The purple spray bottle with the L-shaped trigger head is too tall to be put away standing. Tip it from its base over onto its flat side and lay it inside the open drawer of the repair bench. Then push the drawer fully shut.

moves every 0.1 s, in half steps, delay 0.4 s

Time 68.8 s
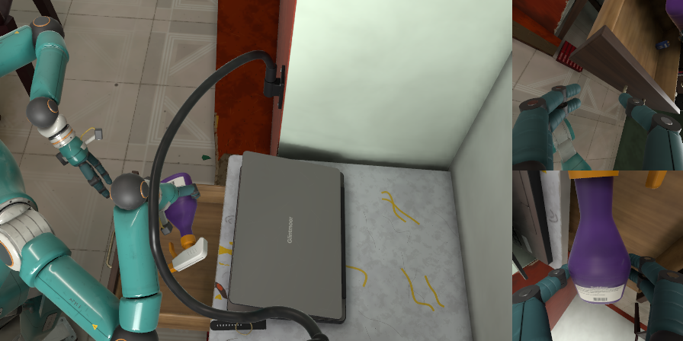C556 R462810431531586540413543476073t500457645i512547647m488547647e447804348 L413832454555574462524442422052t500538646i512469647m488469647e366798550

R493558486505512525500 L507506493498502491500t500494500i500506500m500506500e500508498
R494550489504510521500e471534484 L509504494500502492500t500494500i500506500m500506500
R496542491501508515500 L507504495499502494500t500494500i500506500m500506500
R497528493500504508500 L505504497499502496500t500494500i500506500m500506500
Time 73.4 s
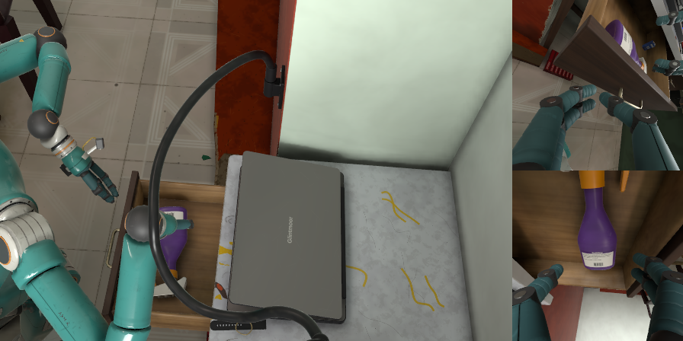C556 R454819423508588546401511497098t500442646i512557647m488556647e437816339 L416835450563565457513437423004t500511646i512490647m488490647e366805549

hold
L519502498501500494500
L538502493502502488500
L553502492503502484500
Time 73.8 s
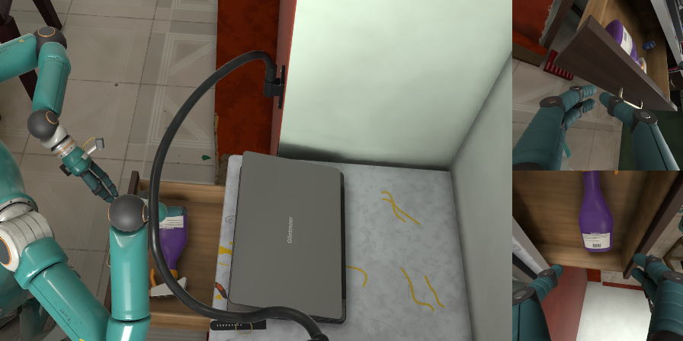C556 R451809424512586549401514498098t500442646i512557647m488556647e440810341 L416835450563565457513437423004t500511646i512490647m488490647e366805549

L560502494503500484500
L570502496505500485500
L587500495507500483500e521496478
L595500494507500483500e524492472
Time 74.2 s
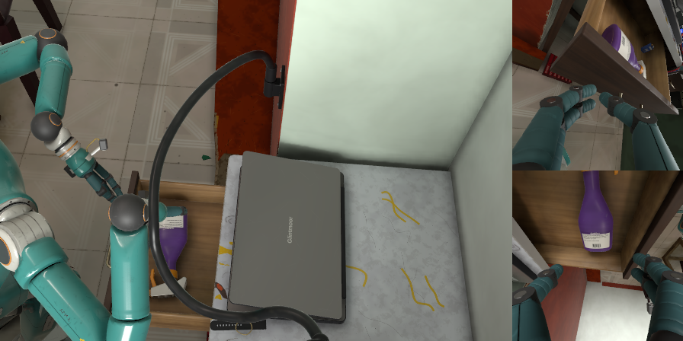C556 R451809424511586549401514498098t500442646i512557647m488556647e440811341 L421836450565563457510437423004t500511646i512490647m488490647e367807547

L599500493509500484500i500500501e527494467
L603500494511500484500e530494461
L603498494511500484500e531492457
L599498493511500484500e531492455
